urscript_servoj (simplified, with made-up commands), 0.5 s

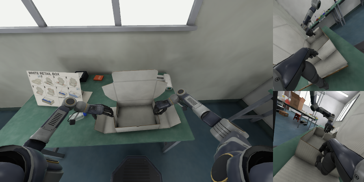R joints 45 55 -86 52 118 -87 -94, 437 -150 813, -27 34 -90, -10 92 38, 0, tips 16 38 104, 19 53 109, 6 45 62, -10 43 56, -21 42 50. L joints 78 50 -90 82 101 -77 -85, 409 234 830, 3 -23 -97, -11 97 -23, 96, tips 15 16 122, 21 -105 124, 4 -106 125, -12 -106 121, -28 -103 103. Torso joints 589. Base. Head 0 48. Camera 108 1 1449, 67 0 -74, 0 -100 0
right: servoj([0.7813, 0.9513, -1.4950, 0.9145, 2.0664, -1.5227, -1.6481])
right: rq_move(255)
right: set_thumb([0.016, 0.038, 0.104])
right: set_index([0.019, 0.053, 0.109])
right: set_middle([0.006, 0.045, 0.062])
right: set_ring([-0.010, 0.043, 0.056])
right: set_little([-0.021, 0.042, 0.050])
left: servoj([1.3566, 0.8797, -1.5705, 1.4360, 1.7619, -1.3413, -1.4900])
left: rq_move(0)
left: set_thumb([0.015, 0.016, 0.122])
left: set_index([0.021, -0.105, 0.124])
left: set_middle([0.004, -0.106, 0.125])
left: set_ring([-0.012, -0.106, 0.121])
left: set_little([-0.028, -0.103, 0.103])
set_torso([0.589])
set_base([0.000, 0.000, 0.0000])
set_head([0.0005, 0.8389])

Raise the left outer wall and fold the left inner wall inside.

right: servoj([0.7370, 0.9511, -1.4921, 0.8463, 2.0796, -1.5501, -1.6528])
right: set_thumb([0.019, 0.054, 0.095])
right: set_index([0.023, 0.033, 0.093])
right: set_little([-0.021, 0.041, 0.052])
left: servoj([1.2994, 0.8876, -1.5997, 1.5157, 1.6633, -1.2708, -1.3472])
left: rq_move(38)
left: set_thumb([0.015, 0.006, 0.125])
left: set_index([0.021, -0.089, 0.125])
left: set_middle([0.004, -0.092, 0.125])
left: set_ring([-0.012, -0.092, 0.121])
left: set_little([-0.027, -0.090, 0.109])
set_torso([0.588])
set_base([0.000, 0.000, -0.0003])
